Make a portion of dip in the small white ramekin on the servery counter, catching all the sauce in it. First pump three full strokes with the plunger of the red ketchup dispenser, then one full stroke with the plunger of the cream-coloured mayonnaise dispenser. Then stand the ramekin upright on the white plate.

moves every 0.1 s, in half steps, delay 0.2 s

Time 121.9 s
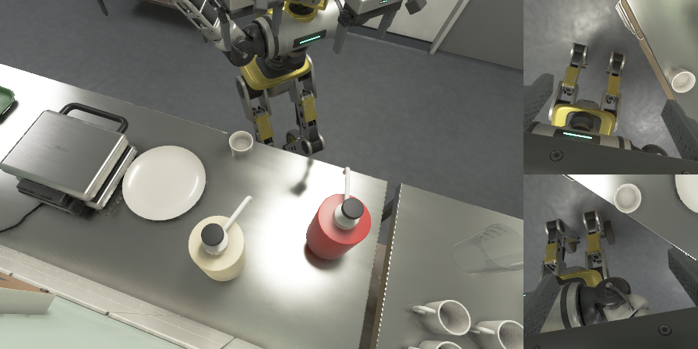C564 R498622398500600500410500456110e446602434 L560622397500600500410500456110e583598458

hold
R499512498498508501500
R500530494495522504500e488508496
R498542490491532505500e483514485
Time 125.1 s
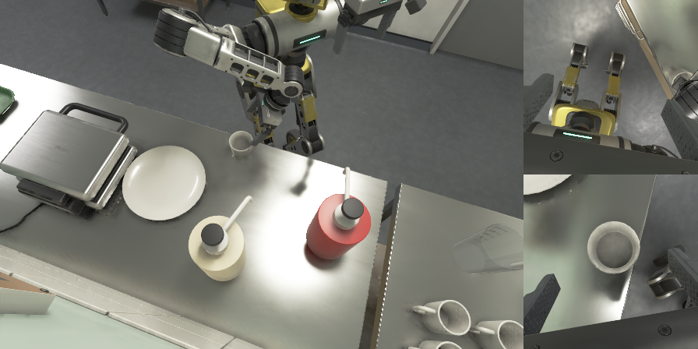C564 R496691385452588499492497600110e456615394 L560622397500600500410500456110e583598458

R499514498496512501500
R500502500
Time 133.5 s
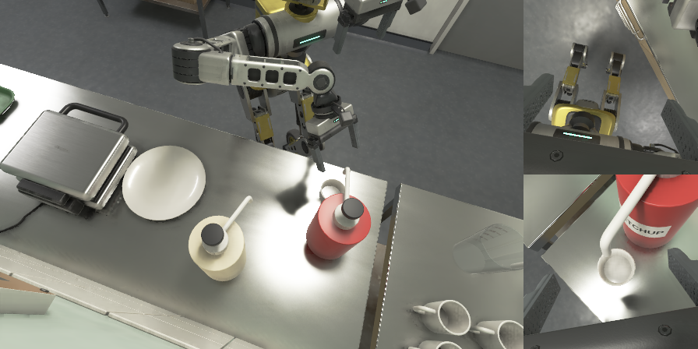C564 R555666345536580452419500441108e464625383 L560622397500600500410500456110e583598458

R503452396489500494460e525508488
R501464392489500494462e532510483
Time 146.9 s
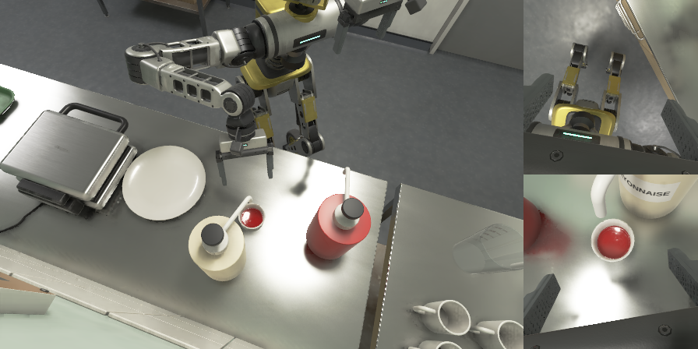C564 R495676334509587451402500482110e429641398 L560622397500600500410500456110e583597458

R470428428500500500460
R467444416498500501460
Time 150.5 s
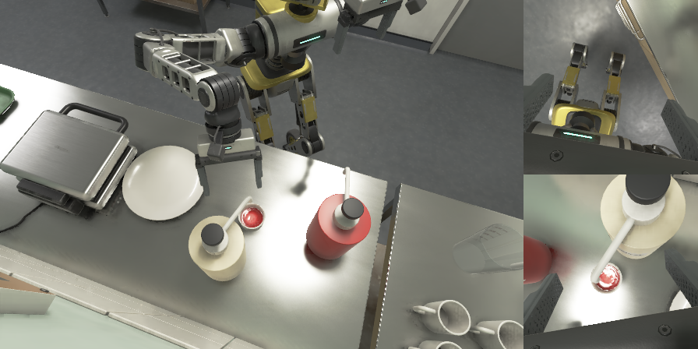C564 R490654319509586450402500482110e438630396 L560622397500600500410500456110e583598458

R522604530
R516610509e487540490
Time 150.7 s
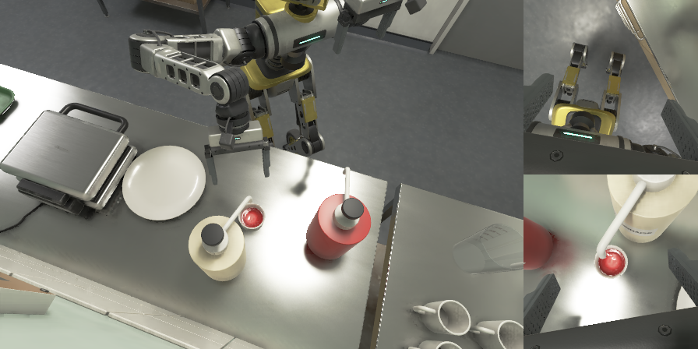C564 R493661328509586451402500483110e434633398 L560622397500600500410500456110e583598458

R510610492e494538485
R506608483e500530483
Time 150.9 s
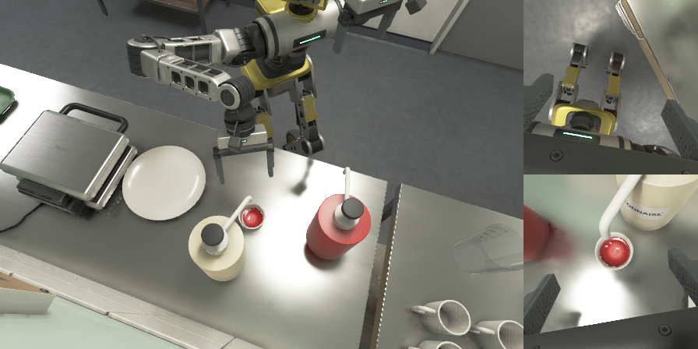C564 R495672331509587451402500483110e432637398 L560622397500600500410500456110e583598458

R504594481
R502574484
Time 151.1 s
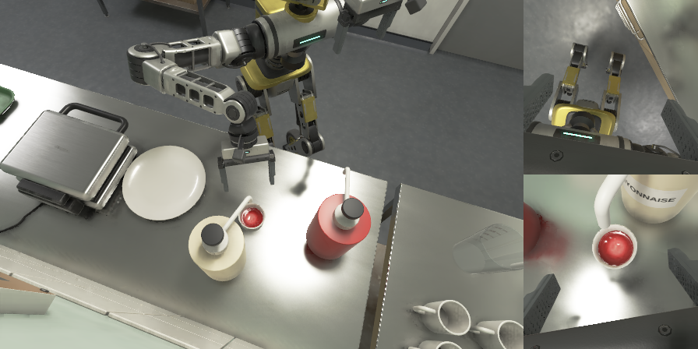C564 R497684331509587451402500483110e431641396 L560622397500600500410500456110e583598458

R501542491
hold
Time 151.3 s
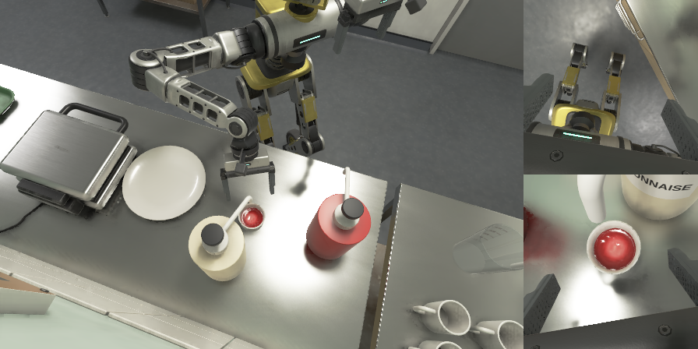C564 R497694329509587451402500483110e432644394 L560622397500600500410500456110e583597458

R500500500
hold
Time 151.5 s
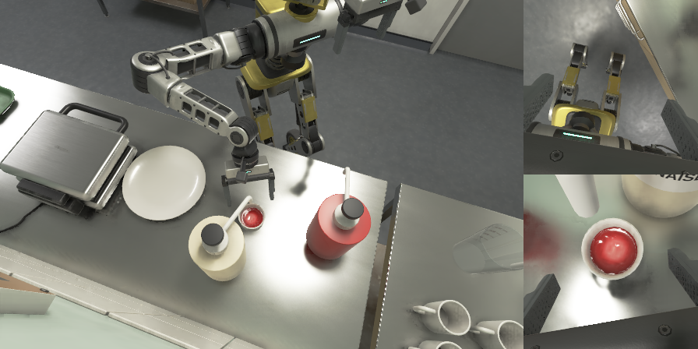C564 R497700328509587451402500483110e432644393 L560622397500600500410500456110e583597458

R499502498
R501518491
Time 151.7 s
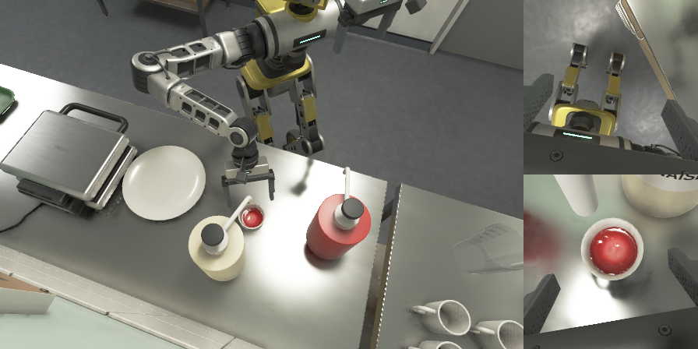C564 R497700328509587451402500482110e432644393 L560622397500600500410500456110e583597458

R503538480
R506552470
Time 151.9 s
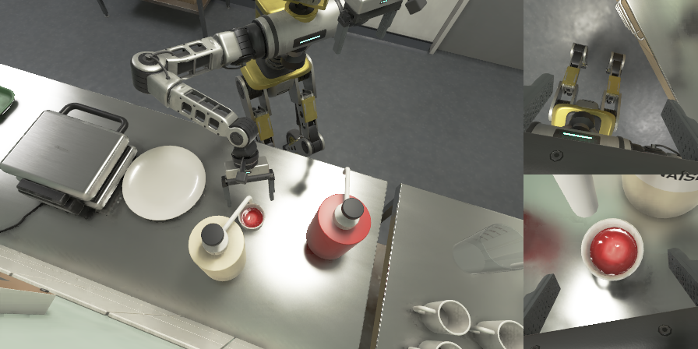C564 R497700327509587451402500482110e432644393 L560622397500600500410500456110e583597458

R506558466
R506552470
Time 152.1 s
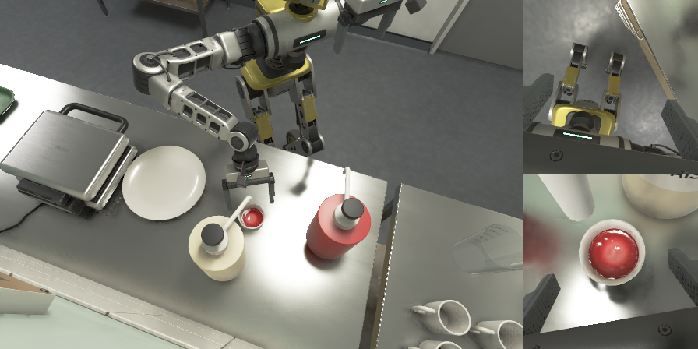C564 R498704325509587451402500482110e434644392 L560622397500600500410500456110e583597458

R502538478
R502520489
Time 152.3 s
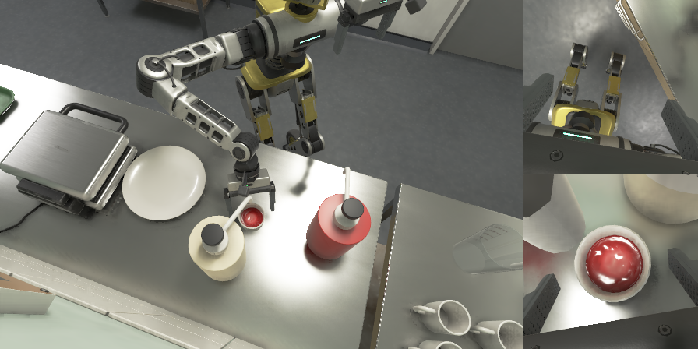C564 R498710322509587451402500482110e437644389 L560622397500600500410500456110e583597458

hold
hold
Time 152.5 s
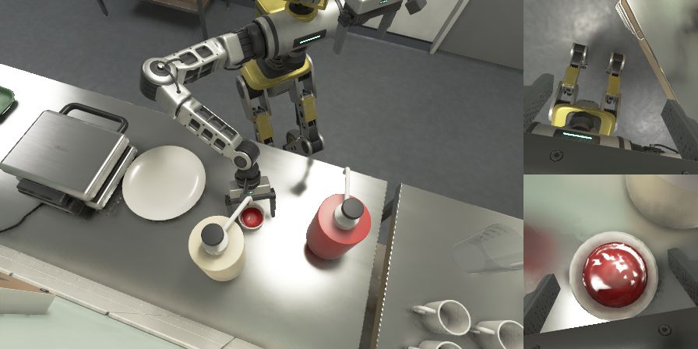C564 R499715319509587451402500482110e439644387 L560622397500600500410500456110e583597458

R500500500500500500460
hold
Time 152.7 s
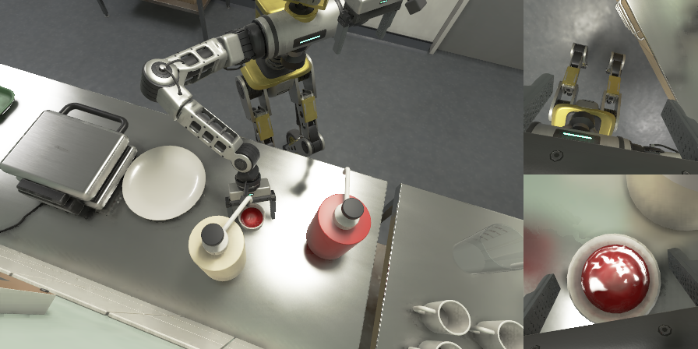C564 R499715319509587451402500482110e440644386 L560622397500600500410500456110e583597458

hold
hold
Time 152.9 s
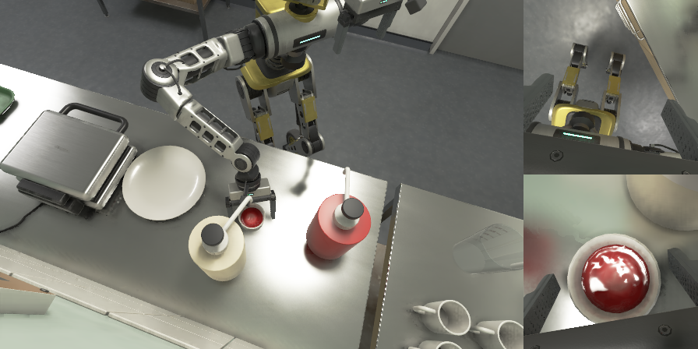C564 R499715319509587451402500482101e440644386 L560622397500600500410500456110e583597458

hold
R500500500500500500492
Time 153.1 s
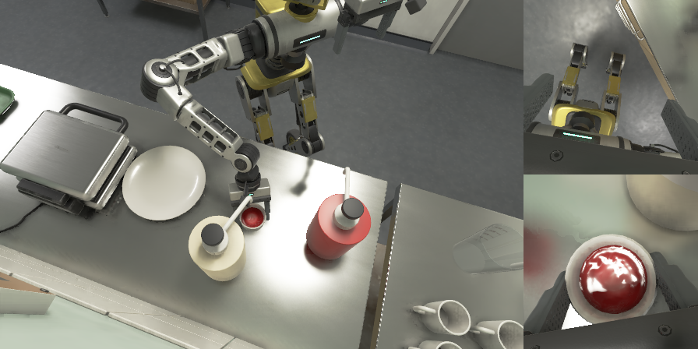C564 R499715319509587451402500482076e440644386 L560622397500600500410500456110e583597458

hold
hold
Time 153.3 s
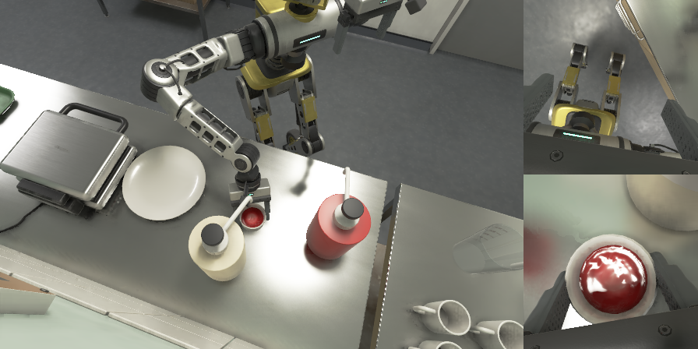C564 R499715319509587451402500482076e440644386 L560622397500600500410500456110e583597458

R497488510
R493474522e479510517
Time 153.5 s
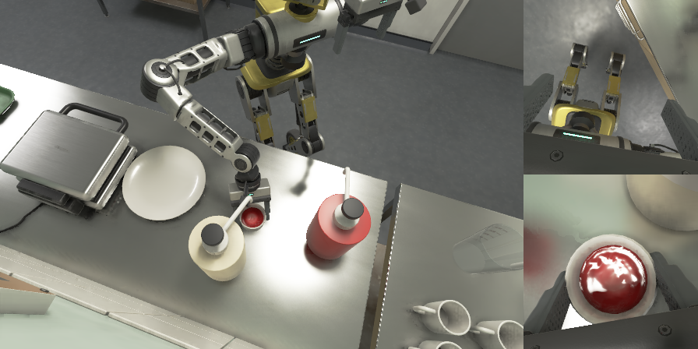C564 R499715319509587451402500482076e440644387 L560622397500600500410500456110e583597458

R486458536
R471452541498502501500
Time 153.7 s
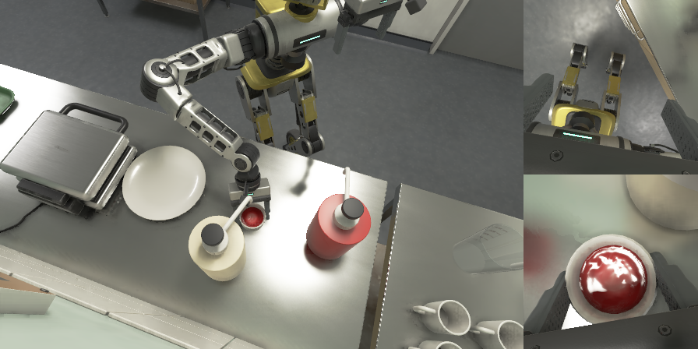C564 R499715319509587451402500482076e439644387 L560622397500600500410500456110e583597458

R447462534500504500500
R423478523500508500500
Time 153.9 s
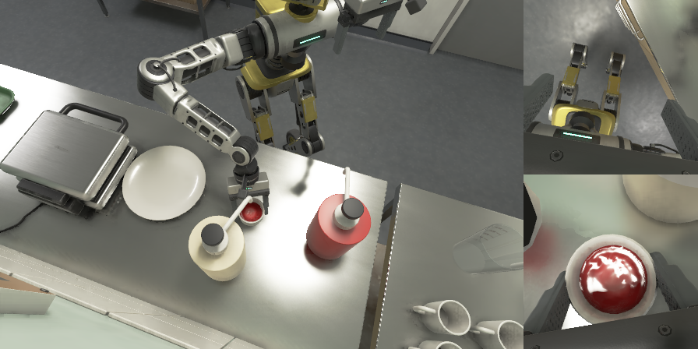C564 R497711323509587451402500482076e435646390 L560622397500600500410500456110e583598458

R410492516500508500500
R406500513501508502500
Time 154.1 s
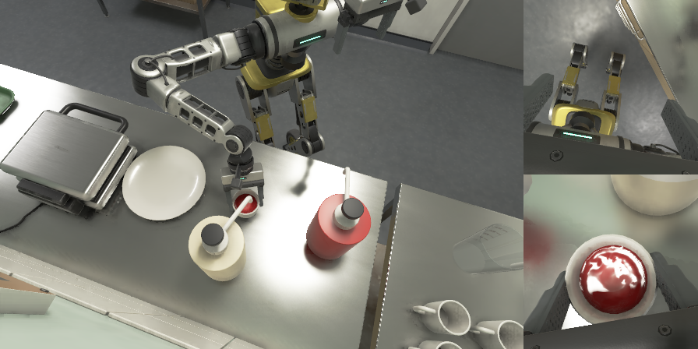C564 R492706327508587451401500484076e429650395 L560622397500600500410500456110e583598458

R407502515501508502500
R407500519500508500500e483604556
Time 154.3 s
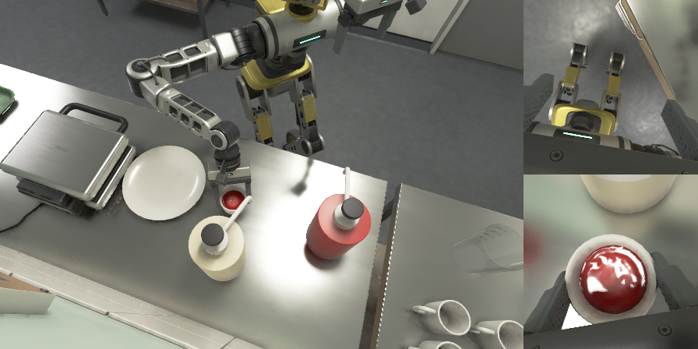C564 R482705328507587450401501487076e423659402 L560622397500600500410500456110e583598458

R407500525500508500500
R408500529501510502500
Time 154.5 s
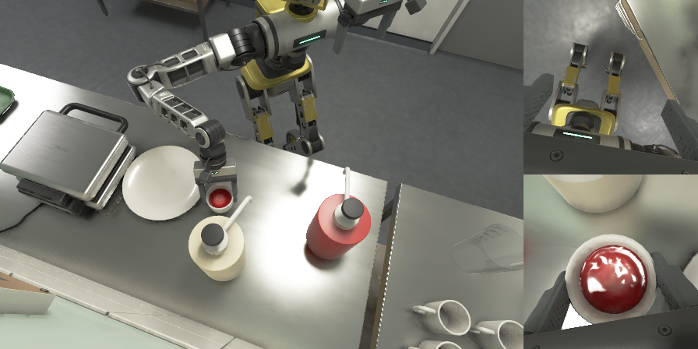C564 R473705330506587450401500489076e419671407 L560622397500600500410500456110e583598458

R410500533501510502500
R411500537501508502500
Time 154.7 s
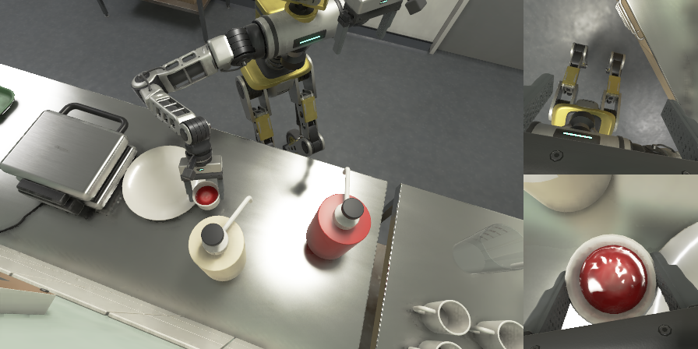C564 R463705332505587450400501492076e418681414 L560622397500600500410500456110e583598458

R413500540501508502500
R416502543501510502500
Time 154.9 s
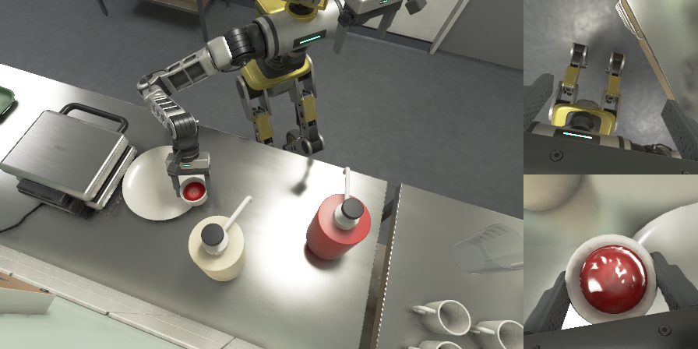C564 R453705336503587450400501495076e419689419 L560622397500600500410500456110e583598458

R423504545500508500500e500522556
R432508541500506500500e492502561
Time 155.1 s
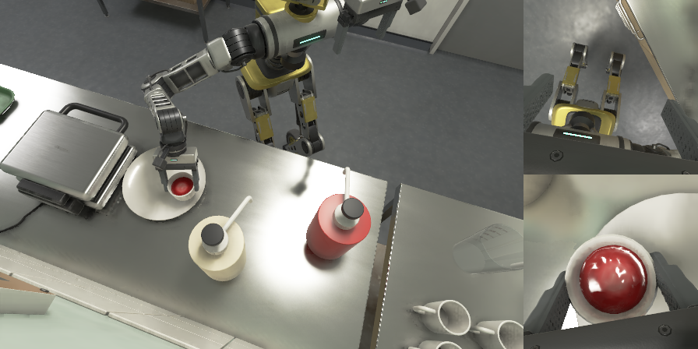C564 R444705340501587450400501498076e419694424 L560622397500600500410500456110e583598458

R453518529501506502500e491492553
R476526516e497500536
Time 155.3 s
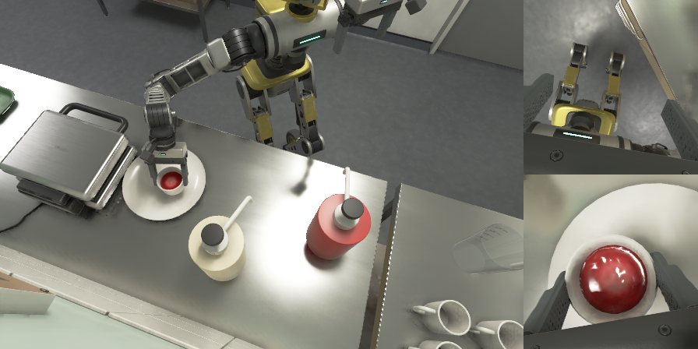C564 R436706344500587450400501501076e419698430 L560622397500600500410500456110e583598458

R491520505
hold
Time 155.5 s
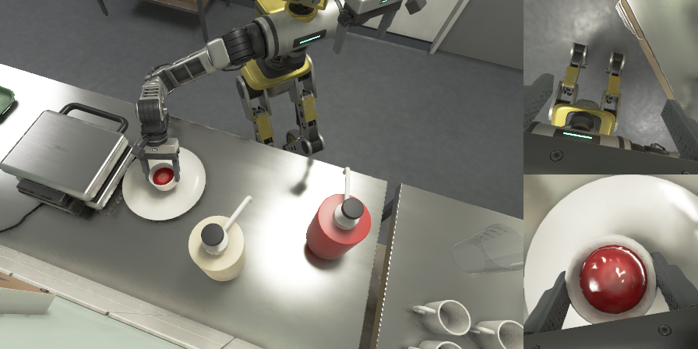C564 R430707348499587450400501503076e418697436 L560622397500600500410500456110e583597458

hold
hold
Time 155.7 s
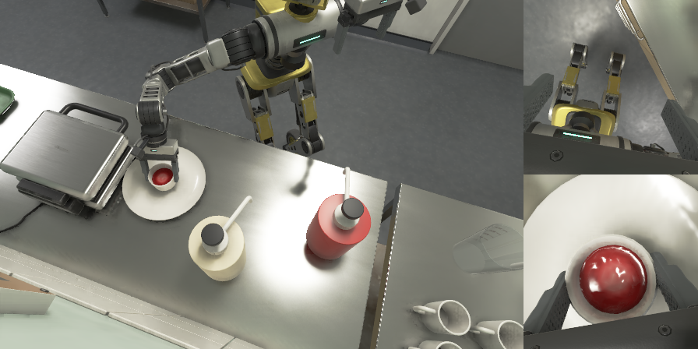C564 R429710348498587450400500504076e418697438 L560622397500600500410500456110e583598458

R500502500
R500506500
